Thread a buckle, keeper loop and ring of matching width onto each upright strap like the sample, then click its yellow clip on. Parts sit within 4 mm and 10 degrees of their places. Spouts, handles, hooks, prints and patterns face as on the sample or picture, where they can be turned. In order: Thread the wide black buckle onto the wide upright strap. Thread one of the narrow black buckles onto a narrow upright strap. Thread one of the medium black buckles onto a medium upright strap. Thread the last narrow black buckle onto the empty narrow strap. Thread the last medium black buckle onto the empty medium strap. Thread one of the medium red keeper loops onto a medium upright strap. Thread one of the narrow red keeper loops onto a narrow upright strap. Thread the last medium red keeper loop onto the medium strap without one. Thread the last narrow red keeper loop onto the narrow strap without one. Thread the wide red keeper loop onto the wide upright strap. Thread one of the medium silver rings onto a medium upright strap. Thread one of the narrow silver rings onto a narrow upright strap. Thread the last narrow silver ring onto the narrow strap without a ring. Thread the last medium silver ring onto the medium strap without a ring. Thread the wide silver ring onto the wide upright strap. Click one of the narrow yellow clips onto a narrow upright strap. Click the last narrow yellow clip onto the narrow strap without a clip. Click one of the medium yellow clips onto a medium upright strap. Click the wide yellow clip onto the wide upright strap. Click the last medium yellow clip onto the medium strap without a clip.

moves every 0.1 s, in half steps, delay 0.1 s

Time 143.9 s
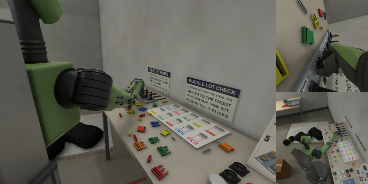C518 R515597529558575532452500588020t515522624i515571626m506543574r490540566e486563423

Rt501508499i501491498m500500499r500500499
Rt502517496i502483495m500500497r500500497
Rt502524494i503478493
Rm500500497r500500497
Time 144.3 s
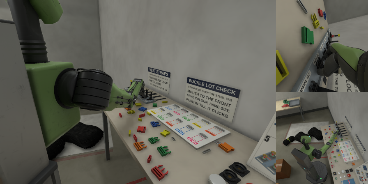C518 R515597529558575532452500588018t515523624i516568625m506543573r490540564e486563423

Rt502523493i502479493m500500497r500500497
Rt502516496i501485496m500500497
Rt502510498i501491498m500500497r500500497
R500498500t501510498m500500497r500500497
R500484500m500500497
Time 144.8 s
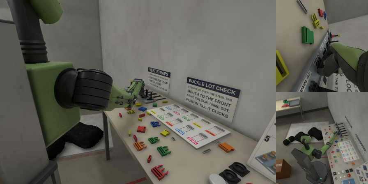C518 R515597529558575532452500588017t515524624i515569625m506543569r490540561e486563423

R500468500i501490498m500500497r500501498
R500444500
R500428500m500501498r500501498
R501420502502500499500
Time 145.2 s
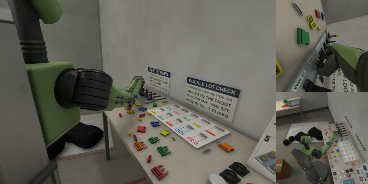C518 R515591529558575532452500588018t515524624i515569625m506543565r490541558e486562423

R505426502
R514454506501502497500m500501499r500502499
R523482511
R517498507
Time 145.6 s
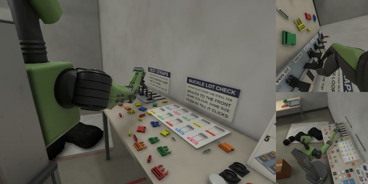C518 R516576530558574533452499588018t515524624i515569625m506545564r490542556e487556425

hold
hold
hold
hold
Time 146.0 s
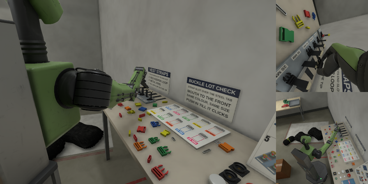C518 R518576531559574532453500588019t515524624i515569625m506545563r490543556e488553426

R500502504499498498500
R499504507
R496504506499498498500
R498504505499498498500
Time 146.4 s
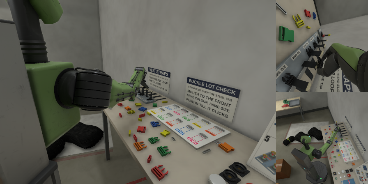C518 R518576532559574532452500588019t515524624i515569625m506545563r490543556e488552426

hold
hold
hold
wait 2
R498506501
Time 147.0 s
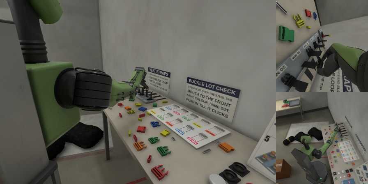C518 R518577532560573533451501587019t515524624i515569625m506545563r490543556e488551427

R498512501499498498500
R500516500
R500518500500500500500
R500528500
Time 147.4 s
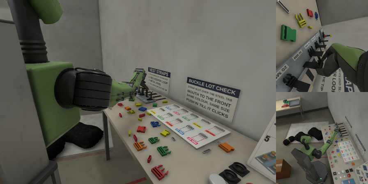C518 R518579532560573533450502587019t515524624i515569625m506545563r490543556e488551427

R500540500t500512497i502487497
R500544500t500510498i502490498
R498546501
R498546501i501490498
